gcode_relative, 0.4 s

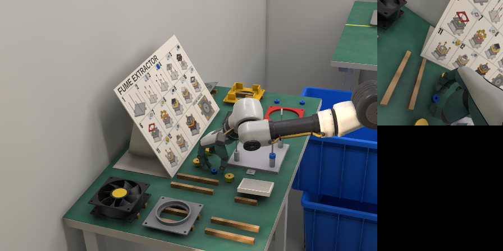R 607 -228 19, 0 0 -100, 86 -50 0, 32, tips 15 23 124, 24 70 125, 6 70 125, -10 40 66, -21 39 59. Base. Camera 483 1024 893, 13 -85 -50, -99 -12 -6

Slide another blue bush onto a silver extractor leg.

G91 G1 X0.0 Y0.4 Z-3.7 A0.0 B0.0 C0.0 S30.6
M100 (thumb) -0.1 2.5 0.0
M100 (index) 0.0 -2.3 0.0
M100 (middle) 0.0 -2.0 0.0
